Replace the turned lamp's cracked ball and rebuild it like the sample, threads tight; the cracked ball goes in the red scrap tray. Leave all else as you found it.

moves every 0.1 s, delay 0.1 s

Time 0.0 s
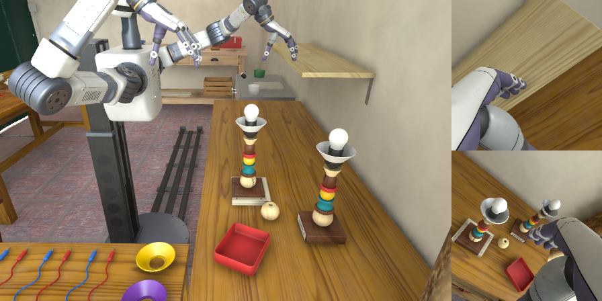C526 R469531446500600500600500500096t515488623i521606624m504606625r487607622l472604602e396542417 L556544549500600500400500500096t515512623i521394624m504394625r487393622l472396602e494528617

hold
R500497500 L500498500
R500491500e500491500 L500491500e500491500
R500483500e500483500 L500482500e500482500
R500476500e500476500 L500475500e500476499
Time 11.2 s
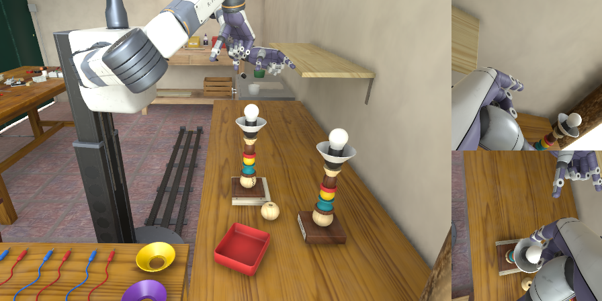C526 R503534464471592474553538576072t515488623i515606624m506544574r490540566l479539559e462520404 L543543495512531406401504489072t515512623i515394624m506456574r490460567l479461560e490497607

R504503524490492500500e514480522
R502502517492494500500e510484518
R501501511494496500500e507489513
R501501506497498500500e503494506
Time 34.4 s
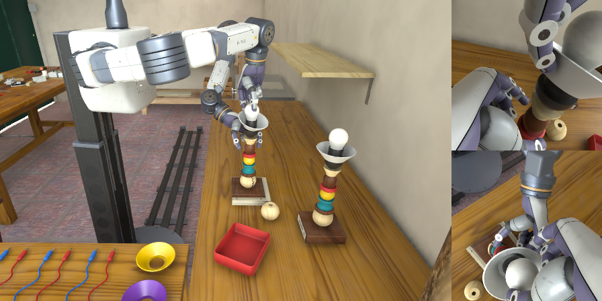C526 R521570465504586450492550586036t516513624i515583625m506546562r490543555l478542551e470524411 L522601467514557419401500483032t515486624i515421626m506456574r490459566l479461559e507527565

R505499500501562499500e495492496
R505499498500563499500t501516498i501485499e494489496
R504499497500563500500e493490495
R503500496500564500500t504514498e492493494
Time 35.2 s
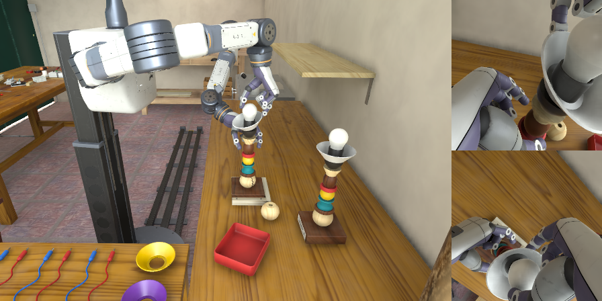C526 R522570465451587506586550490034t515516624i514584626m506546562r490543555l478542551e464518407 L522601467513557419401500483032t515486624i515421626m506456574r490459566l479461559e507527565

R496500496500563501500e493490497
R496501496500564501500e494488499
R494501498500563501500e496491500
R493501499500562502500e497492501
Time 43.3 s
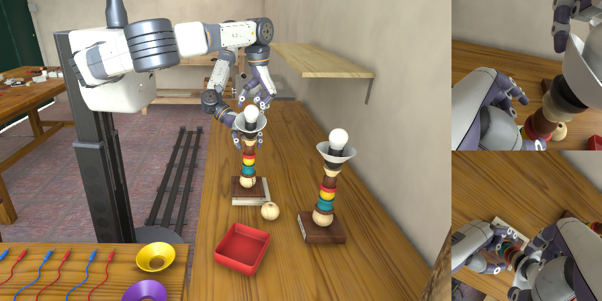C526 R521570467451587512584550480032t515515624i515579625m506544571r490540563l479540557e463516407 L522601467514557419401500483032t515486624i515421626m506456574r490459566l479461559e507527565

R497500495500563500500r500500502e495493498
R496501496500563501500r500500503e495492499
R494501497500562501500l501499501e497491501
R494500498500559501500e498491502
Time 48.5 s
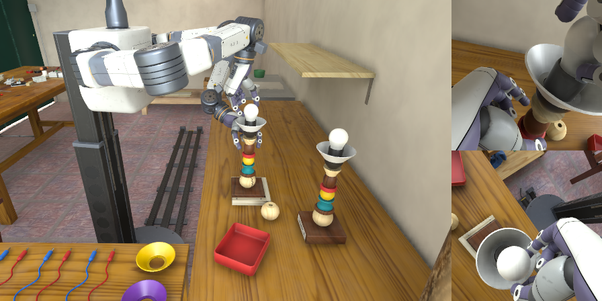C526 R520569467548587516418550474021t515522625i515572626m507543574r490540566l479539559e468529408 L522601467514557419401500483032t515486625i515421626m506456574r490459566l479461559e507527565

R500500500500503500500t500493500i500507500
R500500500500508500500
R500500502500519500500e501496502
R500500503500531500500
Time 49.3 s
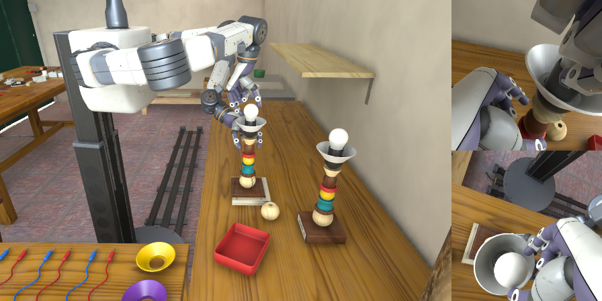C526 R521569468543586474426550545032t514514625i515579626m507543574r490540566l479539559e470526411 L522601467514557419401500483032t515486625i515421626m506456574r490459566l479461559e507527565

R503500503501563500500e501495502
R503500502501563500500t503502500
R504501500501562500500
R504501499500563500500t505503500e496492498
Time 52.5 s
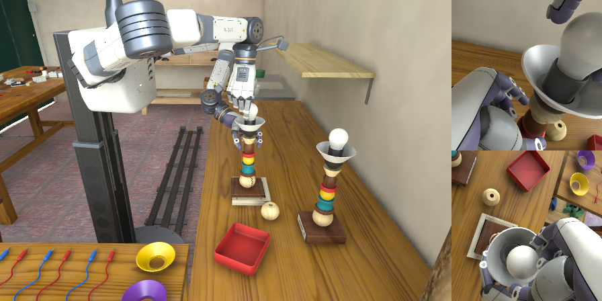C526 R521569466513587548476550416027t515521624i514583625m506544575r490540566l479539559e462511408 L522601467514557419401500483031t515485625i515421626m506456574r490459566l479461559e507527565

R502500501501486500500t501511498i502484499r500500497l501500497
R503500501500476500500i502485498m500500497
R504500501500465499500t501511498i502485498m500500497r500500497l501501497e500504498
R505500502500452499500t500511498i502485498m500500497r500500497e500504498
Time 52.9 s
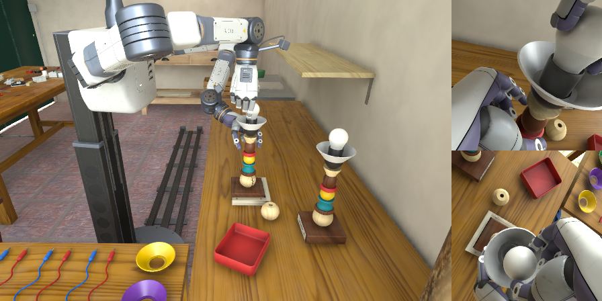C526 R521569467497587550504550413021t516525624i515577625m506544571r490540562l479539556e462512407 L522601467514557419401500483032t515486625i515421626m506456574r490459566l479461559e507527565

R506500503501443499500m500500497l500500498e501506498
R506500504500439500500m500500497r500500497l500500498e503509499
R505501504500437500500t500512497m500500497l500500498e505510501
R504501506500437500500m500500497r500501497l500501498e506510502
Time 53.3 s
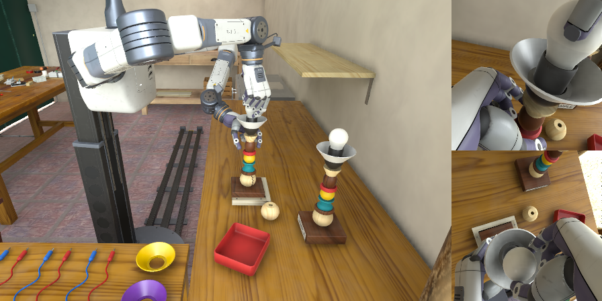C526 R521569467461586532566550445021t515525624i514576625m506544567r491540559l479540553e463515407 L522601467514557419401500483032t515486625i515421626m506456574r490459566l479461559e507527565

R503501506501438499500e506510502
R502501507501437499500m500500497l500501499e506508503
R501500506501438499500i502488498m500501498r499501499l500501499
R499500506500438499500
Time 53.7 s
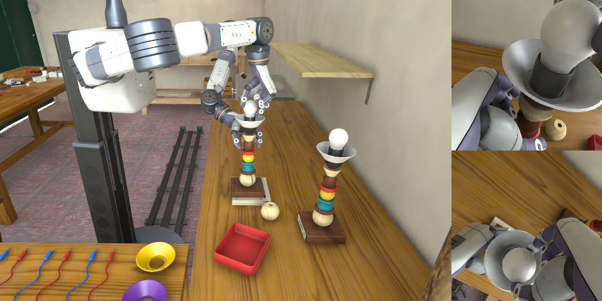C526 R521569467451587491585550516020t515525624i515576625m506544563r490541557l479541552e466518409 L522601467514557419401500483032t515486625i515421626m506456574r490459566l479461559e507527565

R497500506500438500500
R495500505500438500500r500501499e507508505
R494500504500438500500e506505505
R493500503500437500500e505506504
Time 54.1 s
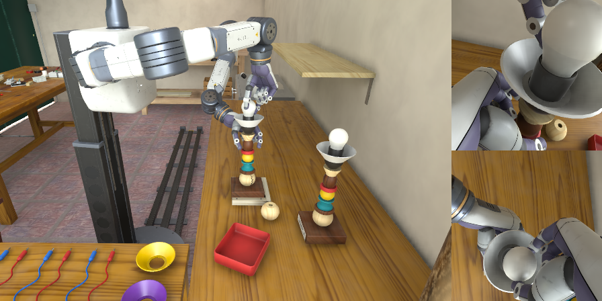C526 R521569468475587456543550575020t515525624i515575625m506545563r490542556l478542551e469522411 L522601467514557419401500483032t515486625i515421626m506456574r490459566l479461559e507527565

R494500502500437500500e504507503
R494500500500437500500e503506502
R495500499500438500500e502507500
R494500498500437500500e501507499
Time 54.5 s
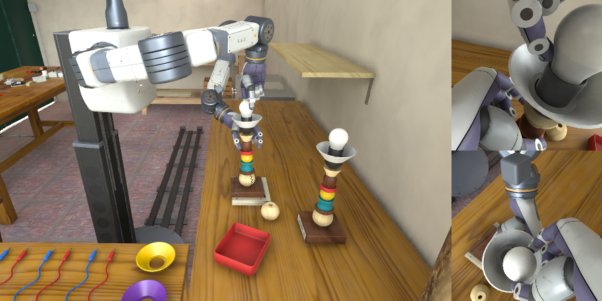C526 R521569467518586453469550581020t515525624i515575625m506545563r490542556l478542551e470524411 L522601467513557419401500483032t515486625i515421626m506456574r490459566l479461559e507527565

R495500498500438501500e500507498
R496499497500439501500e499504498
R498499496500439500500e497503496
R498499495500442500500
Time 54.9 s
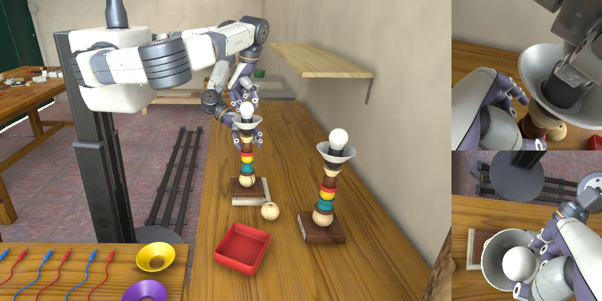C526 R521569467547587484418550529020t516525624i515575625m506545563r490542556l478542551e470527410 L522601467513557419401500483032t515486625i515421626m506456574r490459566l479461559e507527565

R499498496500447500500t501514497i501487498
R500498497500460500500e497497497
R500498498500472500500e495488497
R500498499499485499500i502486498
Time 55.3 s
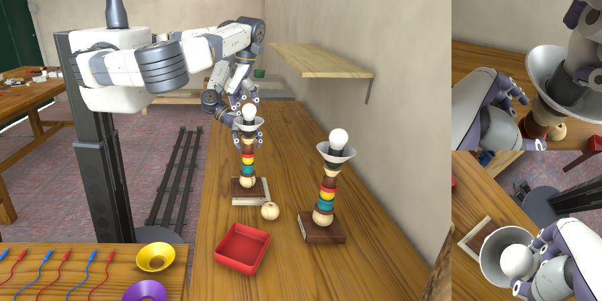C526 R521569467548587514416550478008t516533623i516566624m506545563r490542556l478542551e468526409 L522601467514557419401500483032t515486625i515421626m506456574r490459566l479461559e507527565

Rt501505500i500497500r500501500
Rt501498501i500502501
Ri499502501m500499502r500500502l500499501
Rt501499500i499500500m500499503r500499503l500499502
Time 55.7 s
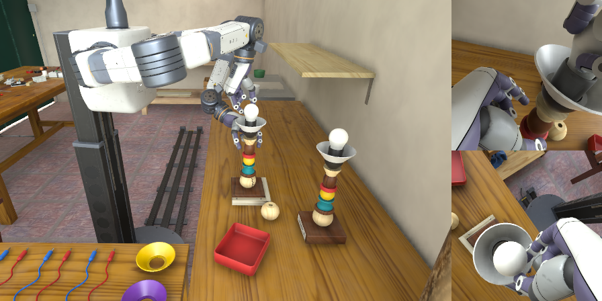C526 R520569467548586515418550473007t515534623i515567625m506545563r490543556l478541551e468525408 L522601467514557419401500483032t515486625i515421626m506456574r490459566l479461559e507527565

Rt501500501i499500500r500499502
Rt500501500i500499500m500501500r500500499l500501500
Rt500500499i501500500m500500498l500501499
Rt500498500i501502500m500500498
Rt501495500i501505500m500500499r500501499l500500499
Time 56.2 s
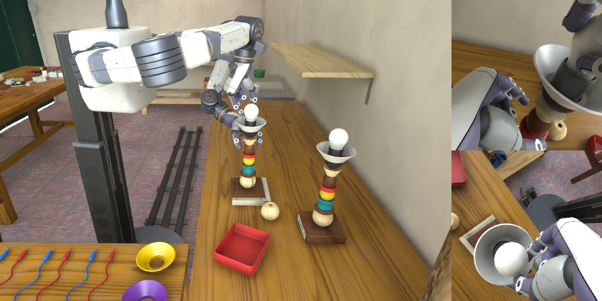C526 R521569467548586515418550474008t515533623i515567625m506544564r490542557l478542552e468525408 L522601467514557419401500483032t515486625i515421626m506456574r490459566l479461559e507527565

Rt501483501i500514500m500500504r500499502l501498502
Rt501480501i500514500m500500506r500499504l500499503
Rt501483501i500511500m500499507l500500504
Rt500495500i499500500m500500506r500497504l500499503
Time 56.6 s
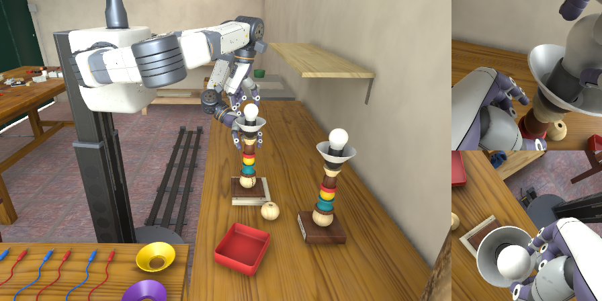C526 R521569467548586515418550474032t515515624i515582625m506544568r490542560l478540554e468525408 L522601467514557419401500483032t515486625i515421626m506456574r490459566l479461559e507527565

Rt500501500i500496500m500500504r500498504l501500502
Rt500503500m500500503l501500502
Ri500498500r500500502
Rr500500502l500500502
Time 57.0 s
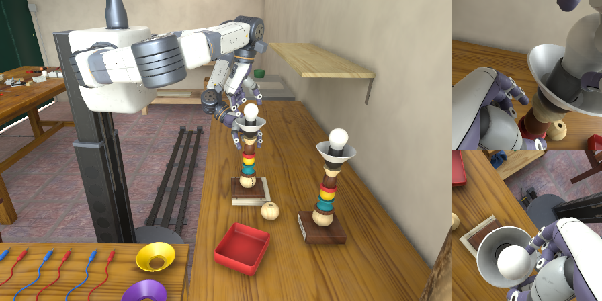C526 R521569467548586515418550474032t515514624i515579625m506543574r490539565l479540558e468525408 L522601467514557419401500483032t515486625i515421626m506456574r490459566l479461559e507527565

hold
Rr500501501l500499501
Rl501499501
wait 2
R500500501500508501500
R500500501500517501500
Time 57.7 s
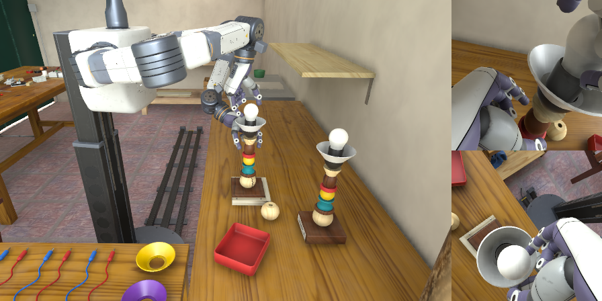C526 R521569467548587513417550477032t515514624i515579625m506543574r490540566l479539560e468525409 L522601467514557419401500483032t515486625i515421626m506456574r490459566l479461559e507527565

R500500503500531500500e502497503
R500500504500543500500
R501500504500553500500e503494505
R502500504500557500500e503495505
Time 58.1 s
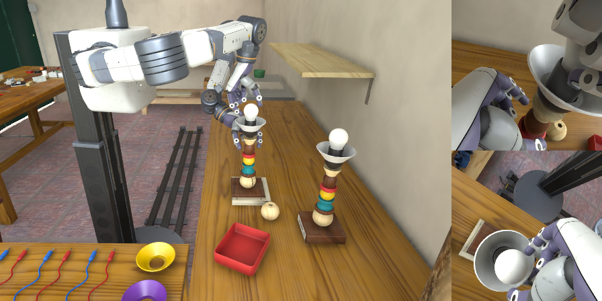C526 R521569467548587485417550525032t515514624i515579625m506543574r490540566l479539560e469524410 L522601467514557419401500483032t515486625i515421626m506456574r490459566l479461559e507527565

R502500504500559500500e502495504
R503500503500560500500e500494502
R504500502500561500500t501502500
R504500501500562500500e498493500
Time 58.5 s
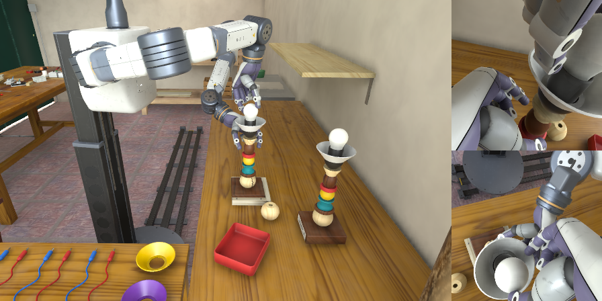C526 R521569468521586454464550578034t513512624i515579625m506543574r490540566l479539560e470521412 L522601467514557419401500483032t515486625i515421626m506456574r490459566l479461559e507527565

R503501500501561500500t503503500e496492498
R503501499501561500500t504504500
R503501498500561500500
R503502497500561500500t505505500e493493495 Lt500498499
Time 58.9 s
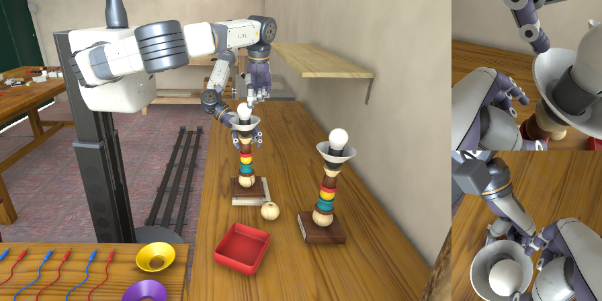C526 R521569467479587455536550579035t511512624i515579625m506543574r490540566l479539560e468518411 L521601467513557419401500484035t514489625i515421626m506456574r490459566l479461559e507527565

R503502497500562500500t507506500 Lt501495499
R502503497500562500500t510507500e491489495
R501503497500561500500t511508501 Lt501492500
R500503496500561500500t510507501
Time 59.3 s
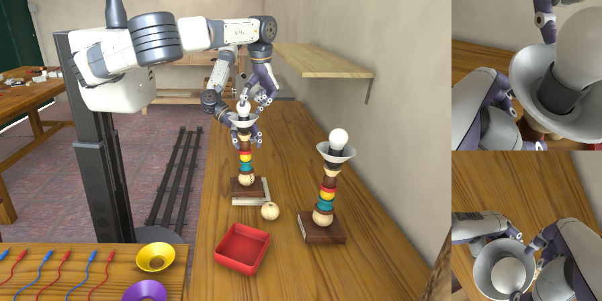C526 R521569467451586486583551524029t518517624i515579625m506543574r490540566l479539560e465514410 L522601467513557419401500484031t515485624i515421626m506456574r490459566l479461559e507527565

R500500495500561500500t499500500e491490495 Lt500499500
R499500494500562500500t496497500e491487497 Lt500501500
R498500495499562500500t495496500e492487498 Lt500502500
R497500496499561500500e494489500
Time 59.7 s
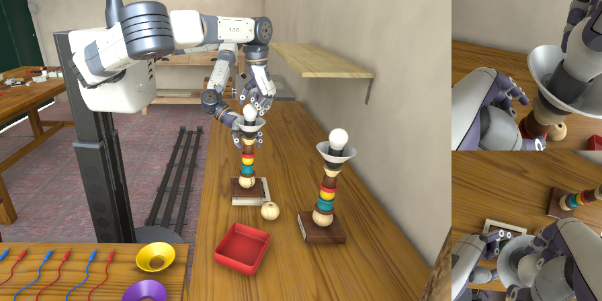C526 R521569467458586528572550453030t516516624i515580625m506543574r490540566l479539560e462510408 L522601467514557419401500483031t515485624i515421626m506456574r490459566l479461559e507527565

R496500497499561501500e495489501
R495501497500560501500e496490502
R494501498500558500500e497490503
R495501500500552500500e499492504
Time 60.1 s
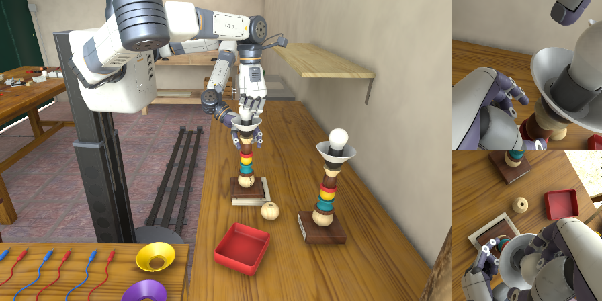C526 R521569466493587550513550414031t515515624i515579625m506543573r490540566l479539560e460505409 L522601467513557419401500484034t515488624i515421626m506456574r490459566l479461559e507527565

R496502502500541501500m500501502e500493505
R497502503500528501500 Lt500496500
R498502503500515501500i500499500m500501502
Rm500501503 Lt500494501
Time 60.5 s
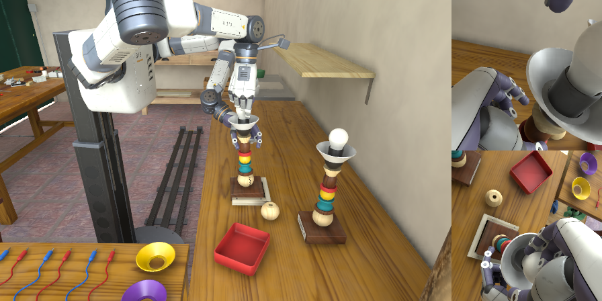C526 R521568466514587547475549417031t515515625i515579625m506543573r490540566l479539560e460503411 L521601467513557419401500484035t515489624i515421626m506456574r490459566l479461559e507527565

R499503502501501500500 Lt500493500
Rm500500502 Lt500496500
Ri500497500m500499499 Lt500501500
Rt500504500i500499500 Lt500497500i500504500
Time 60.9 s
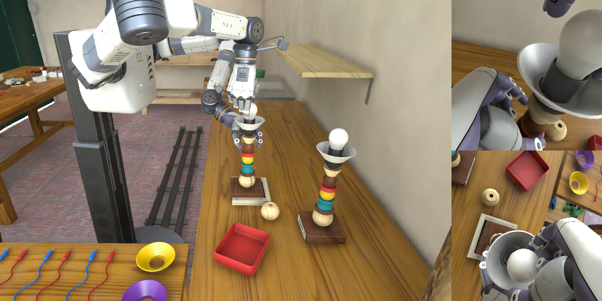C526 R521569466515587548474550417032t515515625i515580625m506544576r490540566l479539560e460503410 L522601467514557419401500483029t515483625i515421626m506456574r490459566l479461559e507527565

Rt500505500 L499500499t500489500i500512500
R501500501500499500500t500505500i500499500 L499500498t500488500i500513500
R501500501500498500500t500504500i500499500 L499500498t500497499i500504499
R501500501500496500500t500502499i500496500 Lt501495498i501504498m500500498r500500498l500500498
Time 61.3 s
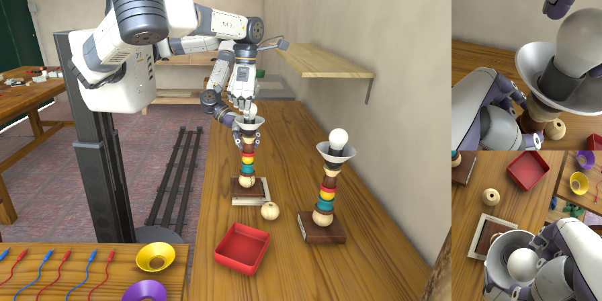C526 R521569466514587548475550417027t515520625i515582625m506543575r490540566l479539560e460503410 L521601466514557419401500484019t514477625i515430626m506456574r490459566l479461559e507527564

R501501501500493500500t501506499i501490500m500500498r500500498l500500498 Lt502489497i502509497m500500497r500500497
R502501501500488500500t501510498i502485499m500500497r500500497l500500497 Lt502488497i502510497m500500497l501500497
R502500500501478500500t501511498i502485498m500500497 Lt501487497i501512497m500500497r500500497
R504500500501467500500t500512498i502484498m500500497r500500497l501500497 Lm500500497r500500497l501499497
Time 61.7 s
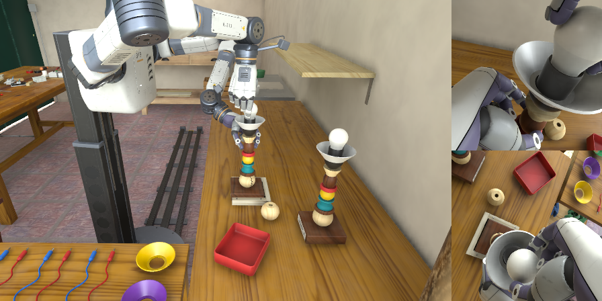C526 R521569467505587550490550414023t516523624i515579625m506543572r491540563l479539557e460505410 L521601466514557419401500483017t515476624i516431624m506456570r491459562l479461556e507527564

R505500501500455499500m500500497r500500497e501506497 Lm500500497
R506500502500445499500t500512497m500500497l500500498e502507497 Lm500500497r499500497l500500498
R505500504501439499500m500500497r499500497l500500498e503508498 Lm500500497l500500498
R505500505501437500500m500500497l500500498 Lm500500497r500499497l500500498
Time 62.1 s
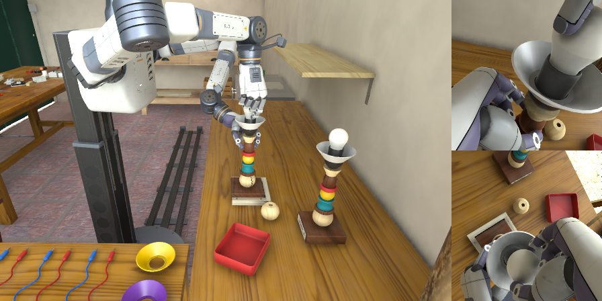C526 R521569466471586541549550429023t515523624i515579625m506543568r490540560l479539554e461508408 L521601466514557419401500483017t515475624i515431624m507456566r490460559l479460553e507527564

R505500505500438499500i502485498m500500497r500501497l500501498
R504500506501437499500 Lm500499498r500499498l500499499
R502500507501438499500i502486498m500501497l500501499e508510503
R501500507501437500500r500501499l500501499e508507505
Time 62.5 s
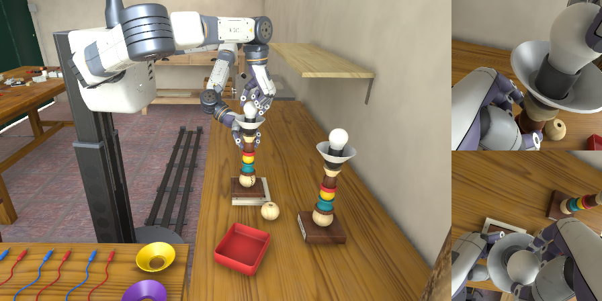C526 R521569467450586504586551492023t514522624i515577625m506544565r490541557l479540552e464513409 L521601466514557419401500483017t515475624i515431624m506455564r490459557l479459552e507527564

R500500506501437500500 Lm500500499r500499499l500499499
R499500506501437499500
R498500506501437499500t503513497m500501499r499501499l500501499e508511504
R496500505501437499500e507509504
